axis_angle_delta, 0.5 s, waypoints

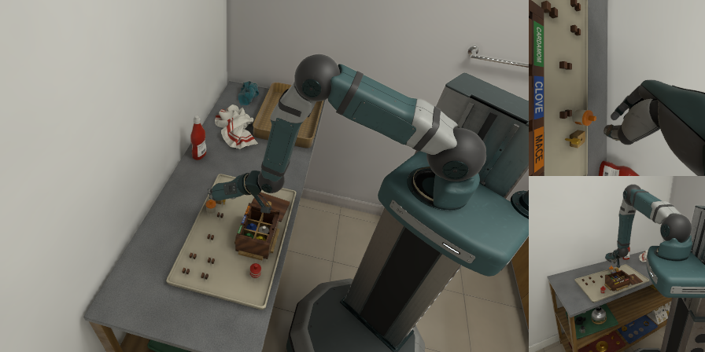R 305 -527 112, -22 -62 -76, 91 -42 8, 5, tips 15 33 124, 15 61 126, 7 44 74. Base. Camera 810 160 1047, -51 -49 -70, -74 67 6

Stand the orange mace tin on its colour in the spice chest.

position: 1.1 -2.7 -2.2; rotation: -0.54 0.64 0.55 17.3; gripper: 0.5; thumb: 0.0 0.0 0.0; index: 0.0 0.0 0.0; middle: 0.0 0.0 -0.1
base: 0.0 0.0 0.0
